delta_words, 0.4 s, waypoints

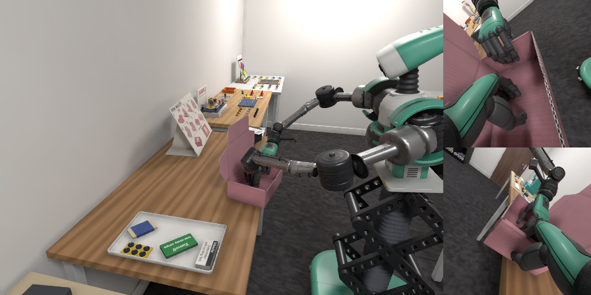R 226 622 1146, -14 95 -27, -41 -30 -86, 4, tips 15 40 123, 21 59 125, 4 59 124, -12 61 121, -28 62 109. L 157 641 1028, 6 100 -1, -17 0 -99, 37, tips 15 -22 124, 21 -72 125, 4 -75 124, -12 -75 122, -28 -78 109. Base. Camera 1437, 0 40 92, 100 -1 0

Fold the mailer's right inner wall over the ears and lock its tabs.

R down 2 away 3 tipnear 2 cw 1 tipleft 1 close 3t504521491i499481492m501491495r500497499l500497499 L right 2 down 19 near 5 tipnear 1 tipright 1 open 4t501501501i500498500m500500501r500500500l500500500 B500500500
